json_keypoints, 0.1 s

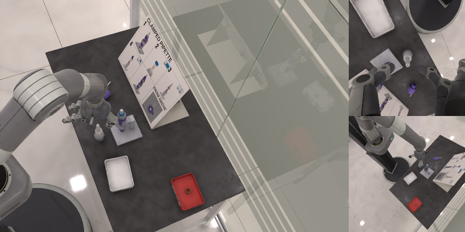R 500 18 146, 0 0 -100, -57 82 0, 60, tips 0 -43 176, 30 125 157, 0 40 178, -30 125 157. Camera 128 -599 1555, 39 27 -88, 72 -69 11
{"arm": {"points": [500.4, 18.0, 265.9, 522.8, -15.1, 145.9, 477.1, 50.6, 145.9], "thumb": [0.0, -43.2, 175.9], "index": [30.3, 124.9, 156.7], "middle": [0.0, 40.2, 177.8], "ring": [-30.3, 124.8, 156.8]}}

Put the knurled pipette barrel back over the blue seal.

{"arm": {"points": [500.5, 18.0, 239.8, 523.0, -15.2, 119.8, 477.1, 50.7, 119.8], "thumb": [0.0, -42.7, 175.9], "index": [30.3, 124.9, 156.6], "middle": [0.0, 40.9, 177.8], "ring": [-30.3, 125.0, 156.5]}}
